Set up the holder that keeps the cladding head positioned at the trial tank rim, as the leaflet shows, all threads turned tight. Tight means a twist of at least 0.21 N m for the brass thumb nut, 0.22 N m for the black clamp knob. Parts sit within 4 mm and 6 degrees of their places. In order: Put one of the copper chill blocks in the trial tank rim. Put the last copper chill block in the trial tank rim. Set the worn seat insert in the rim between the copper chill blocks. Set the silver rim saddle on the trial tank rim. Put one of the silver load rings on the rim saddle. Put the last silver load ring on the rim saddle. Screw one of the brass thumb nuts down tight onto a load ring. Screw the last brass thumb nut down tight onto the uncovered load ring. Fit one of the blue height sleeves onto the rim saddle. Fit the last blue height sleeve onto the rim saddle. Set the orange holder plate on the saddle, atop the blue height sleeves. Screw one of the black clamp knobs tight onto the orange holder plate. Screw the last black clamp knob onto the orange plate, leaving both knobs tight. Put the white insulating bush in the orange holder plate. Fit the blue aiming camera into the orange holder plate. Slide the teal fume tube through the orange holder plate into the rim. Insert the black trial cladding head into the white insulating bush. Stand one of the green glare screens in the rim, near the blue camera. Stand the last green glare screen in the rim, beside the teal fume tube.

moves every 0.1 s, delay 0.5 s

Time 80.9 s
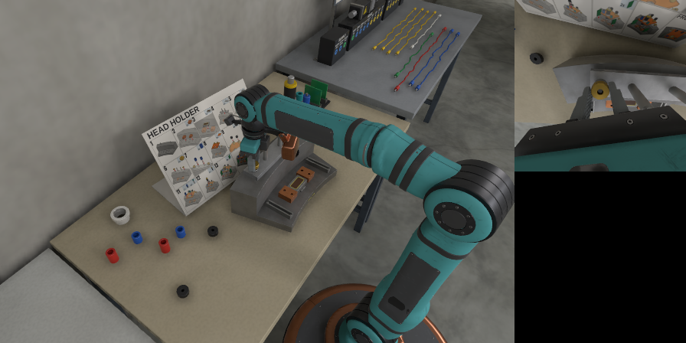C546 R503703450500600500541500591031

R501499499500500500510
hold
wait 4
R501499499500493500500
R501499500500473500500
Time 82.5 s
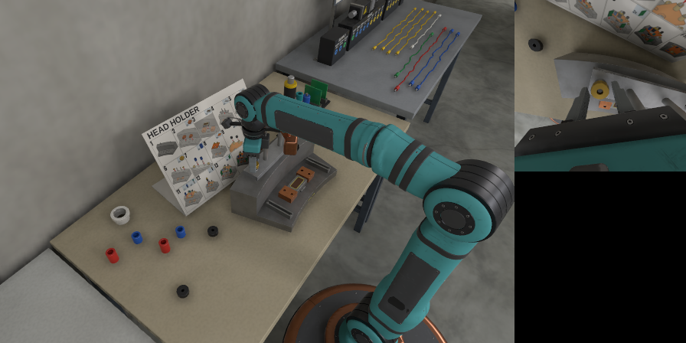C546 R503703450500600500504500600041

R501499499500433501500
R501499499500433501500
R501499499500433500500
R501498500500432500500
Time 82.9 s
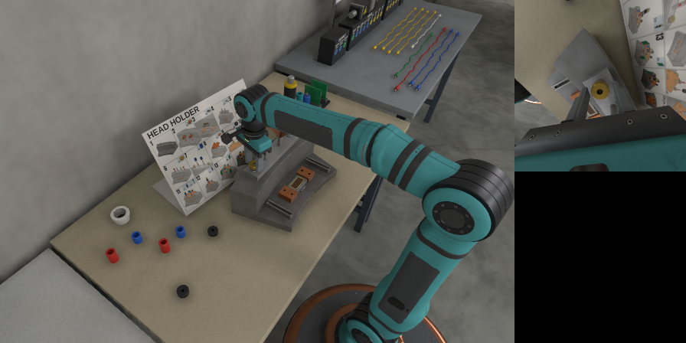C546 R503703450501600499430501571041

R501498500500432501500
R501499499500432501500
R501499499500433501500
R501499499500433500500
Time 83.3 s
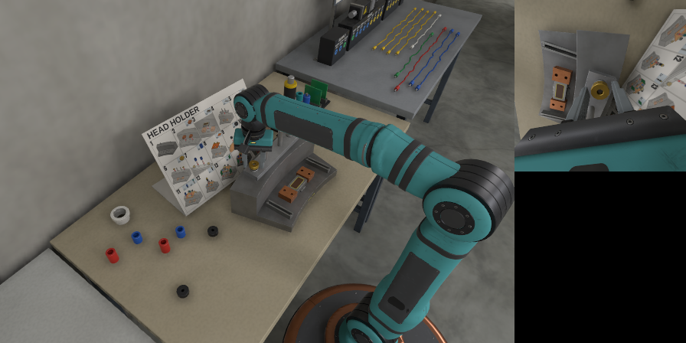C546 R503703450501600500400501498041

R501499500500433500500
R501499500500433500500
R501499499499433500500
R501498499499432500500
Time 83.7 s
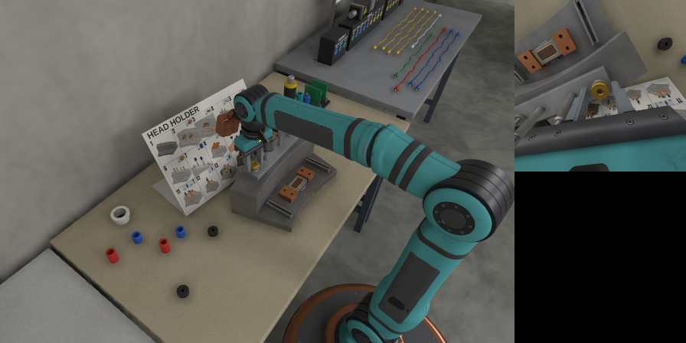C546 R503703450500600500433500426041

R501498499499432500500
R501499500500432500500
R501499500500433500500
R501499500500433500500
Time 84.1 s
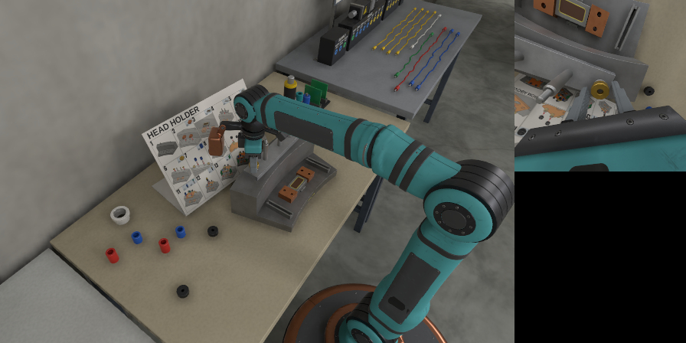C546 R503703450500600501507501400041

R501499499499433500500
R501499499500434500500
R500499499500442500500
R500499499500454500500
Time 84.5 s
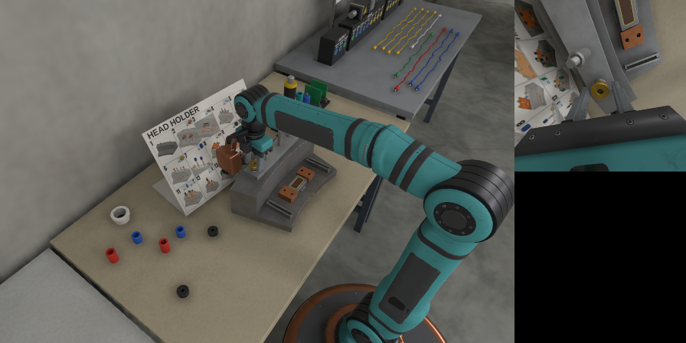C546 R503703450500600500578500437041

R500499499500471499500
R501499500
hold
hold
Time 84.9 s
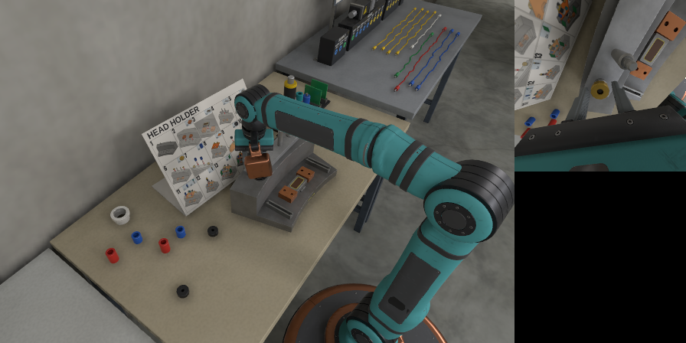C546 R503703450500600500599500512041

hold
hold
R501499499500500500460
hold
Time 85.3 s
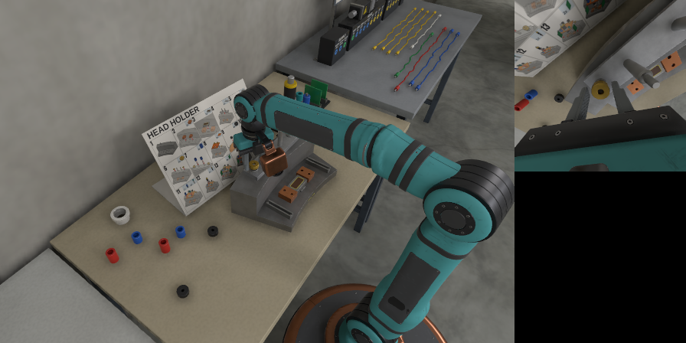C546 R503703450500600500590500544041

hold
hold
R501499499500504500500
R501499499500523500500
R501499499500545500500
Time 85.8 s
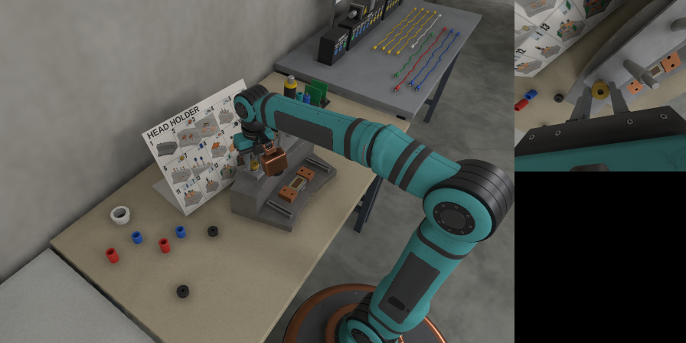C546 R503703450501600500590499544032

R501499499500560501500
R501499499500566501500
R501499499500568500500
R501499499501568500500
R501499499501568500500
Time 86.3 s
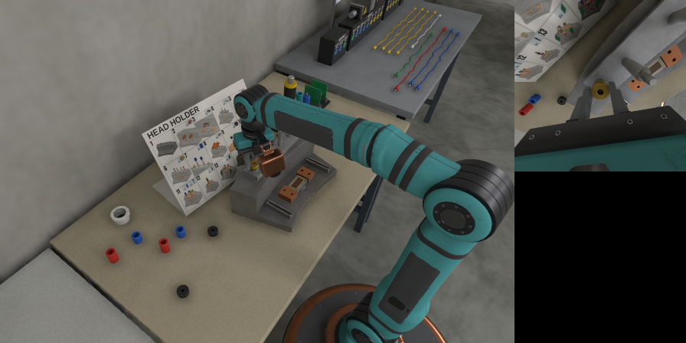C546 R503703450501600500595499530031

R501499499501568500500
R501499499501569501500
R500499499501569501500
R500499499501568500500
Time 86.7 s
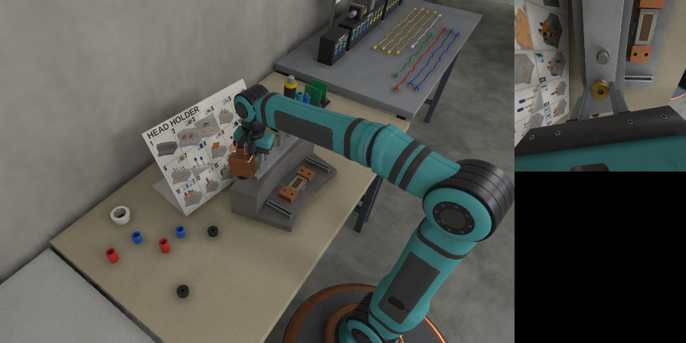C546 R503703450501600500589499454031

R500499499501568500500
R500499499501568500500
R501499499501569500500
R501499499501569500500
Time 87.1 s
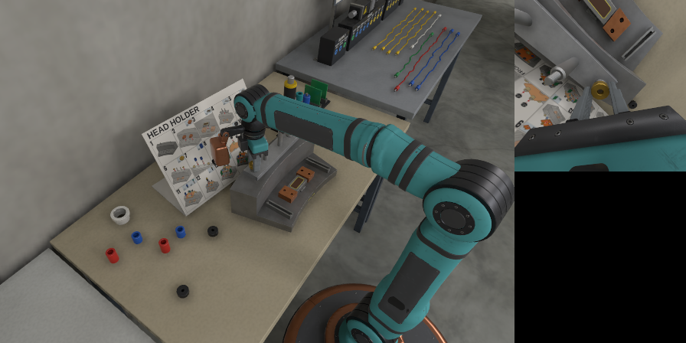C546 R503703450500600500527500404031

R501499499501568500500
R501499499501568499500
R501499499501568499500
R501499499501568499500
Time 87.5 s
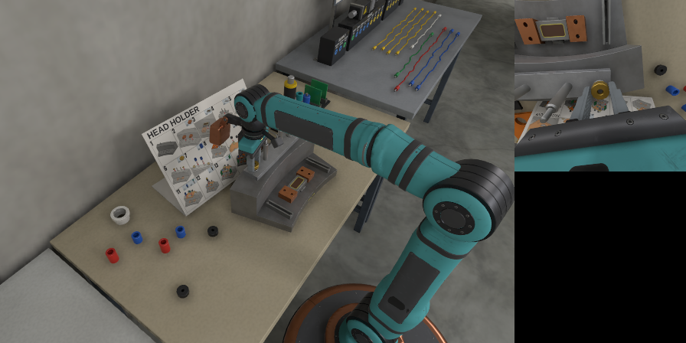C546 R503703450500600499448500415031

R501499499501568499500
R501499499500569499500
R501499499500569499500
R501499499500569500500
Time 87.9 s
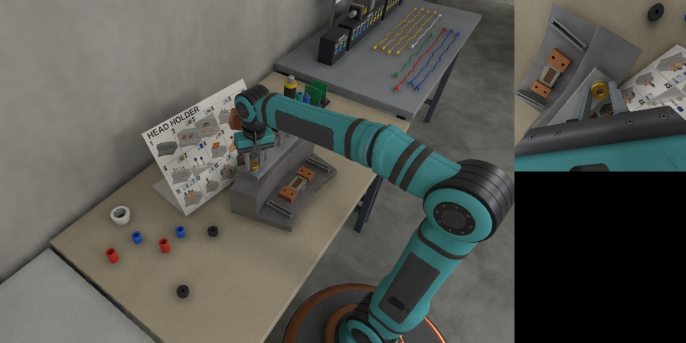C546 R503703450500600499402500480031

R501499499500568500500
R501499499500568500500
R501499499500568500500
R501499499500568500500
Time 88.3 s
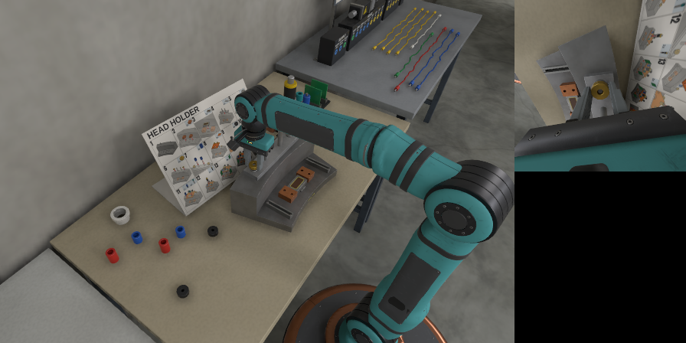C546 R503703450500600500419500559031

R501499499500565500500
R501499499500546500500
hold
hold
